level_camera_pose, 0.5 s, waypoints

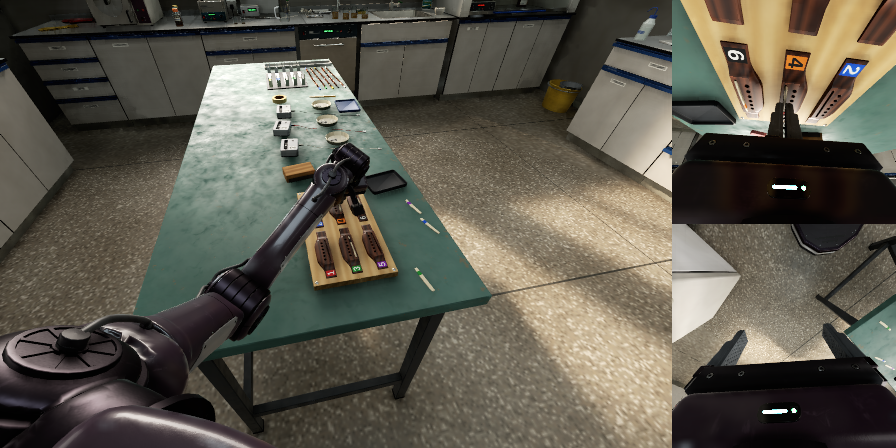R 485 279 81, 0 100 0, -87 0 49, 110. L 6 519 648, -12 87 48, -97 0 -24, 2. Camera 569, 0 69 73, 100 0 0
R621570270500600500413500549110 L502630412488587548403500476002

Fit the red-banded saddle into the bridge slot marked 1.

L497626383487584552403500476000
